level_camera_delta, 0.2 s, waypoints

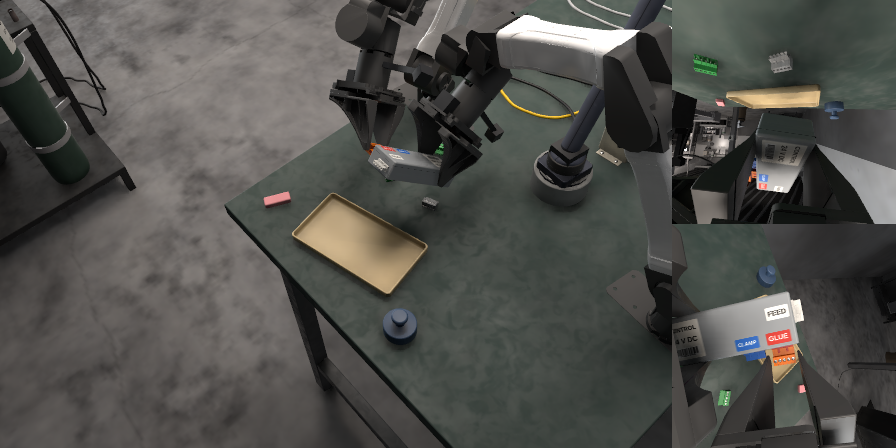R -6 704 684, -28 68 -68, -70 -63 -34, 34. L 87 771 678, -67 57 -47, 49 -14 -86, 56. Camera 873, -8 80 60, 99 10 0

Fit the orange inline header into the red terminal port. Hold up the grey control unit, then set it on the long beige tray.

R490500520499501500501 L501499500499500501490
